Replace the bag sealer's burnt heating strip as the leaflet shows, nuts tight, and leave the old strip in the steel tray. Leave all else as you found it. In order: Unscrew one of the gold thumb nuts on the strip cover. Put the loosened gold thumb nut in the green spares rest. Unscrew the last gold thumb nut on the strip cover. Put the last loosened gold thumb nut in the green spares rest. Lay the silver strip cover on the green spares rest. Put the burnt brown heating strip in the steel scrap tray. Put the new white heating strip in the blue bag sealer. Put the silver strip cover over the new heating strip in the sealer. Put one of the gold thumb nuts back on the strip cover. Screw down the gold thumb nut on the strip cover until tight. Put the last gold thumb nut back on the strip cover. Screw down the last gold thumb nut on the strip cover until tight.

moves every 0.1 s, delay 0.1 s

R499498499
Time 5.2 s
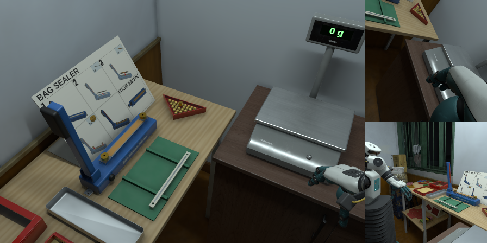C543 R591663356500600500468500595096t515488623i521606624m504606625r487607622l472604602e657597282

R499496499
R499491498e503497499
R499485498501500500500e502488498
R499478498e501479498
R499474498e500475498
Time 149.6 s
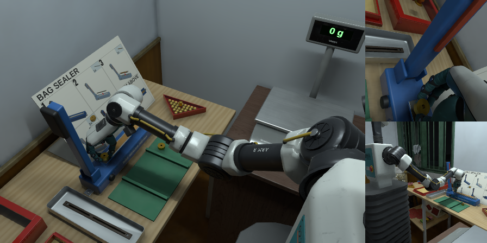C543 R441693415500600500403500475016t512530624i525563626m506560625r491540559l479539554e531658382

R501498500501521500500t507524491i497487495m500490496r499501498
R501498500501521500500t509527490i497486495m500488495l500501499
R501498500501520500500t510530488i496484494m499486494r500501499l500501499
R501498500500516500500t511533486i496482493m499484493
R501498499500511500500r500501499l500501499
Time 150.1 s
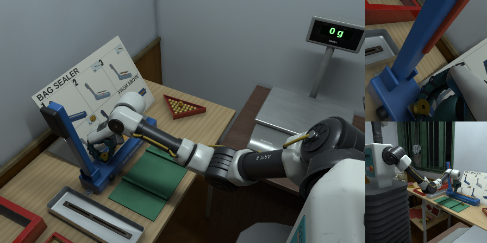C543 R441693415500600500400500506016t511531624i524562625m507561625r490541557l479541552e533663377

R501498499500508500500t511533485r499501499
R501498499500500500500t512533485m498485492r499501499
hold
hold
hold
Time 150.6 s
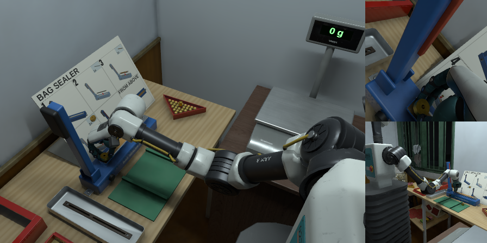C543 R441693415500600500401500514015t511531624i524562625m507560625r490542556l478542551e533664376

Rt513533485r500501500
Rt512530487i497483493m499486493
Rt506514496i499492498m499494498
Rt499500500i500501500m500501500r500499500
Rt500498500i500503500m500503500
Rt500496500i499504500m500504500
Rt502488500i500512500m500512500r500499502l500499501
Rt503490500r500499506l501498505
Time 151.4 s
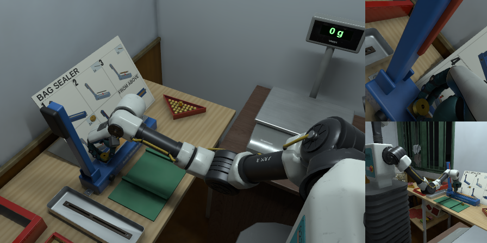C543 R441693415500600500401500514022t511528624i524565626m506564625r490542556l478542551e533664376

Rt503494500i500506499r500499506l500499504
Rt502499500r500499503l500499503
Rr500500502l500500502
Rt501501500r500501503
Rl501500502
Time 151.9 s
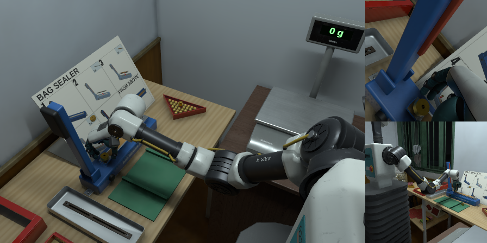C543 R441693415500600500401500514041t514519624i524575625m506574625r490540563l478540556e533664376

Rr500500502
Rl500500502
Rr500499501l500500502
R501491499
R502482499
R512478506500501500500
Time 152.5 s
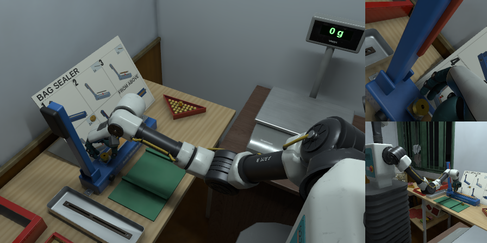C543 R441690415500600500401500514040t515519624i524575625m506574625r490540566l478539559e533663377

R527481513500503500500
R541488521500505500500
R548494525500506500500
R550499527500507500500
R550501526500507500500
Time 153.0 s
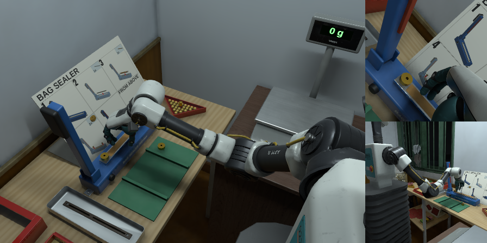C543 R457685424500600500402500521040t515519624i524575625m506574625r490540566l478539560e547663387

R550501526500507500500
R549502525500506500500
R544510522500506499500
R536521518499505499500
R522527510499503500500
